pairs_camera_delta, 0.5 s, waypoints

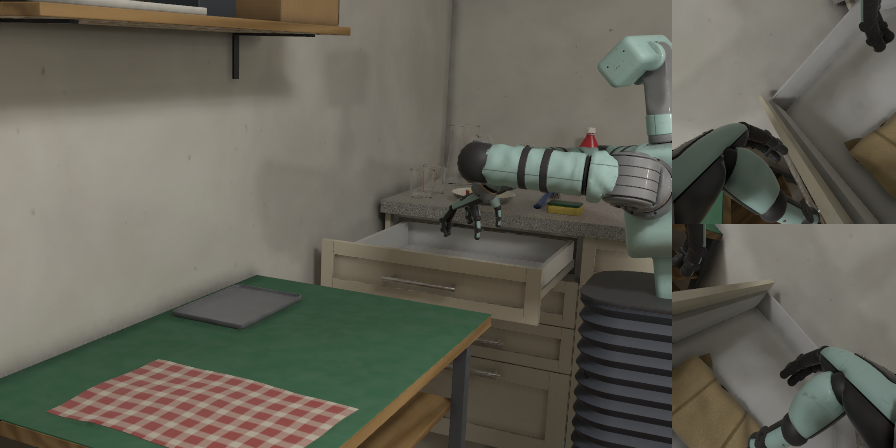R 399 -7 2288, -3 98 20, -89 -12 44, 65, tips 13 0 105, 18 77 105, 3 78 106. L 316 24 2130, -3 98 20, 89 12 -44, 64, tips 13 -1 105, 18 -77 105, 4 -78 106. Base. Camera 1369, 3 -98 -20

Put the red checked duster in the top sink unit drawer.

R: position x=-4 y=+0 z=-3 rotation rx=+0.0 ry=+0.0 rz=-0.1 grip=-25 thumb thumb_x=+1 thumb_y=+10 thumb_z=+0 index index_x=+0 index_y=-7 index_z=+0 middle middle_x=+0 middle_y=-4 middle_z=-1 | L: position x=-3 y=+1 z=-3 rotation rx=+0.0 ry=+0.0 rz=-0.1 grip=-3 thumb thumb_x=+0 thumb_y=+0 thumb_z=+0 index index_x=+0 index_y=+1 index_z=+0 middle middle_x=+0 middle_y=+2 middle_z=+0 | base forward=+0 left=+0 turn_left=+0.0
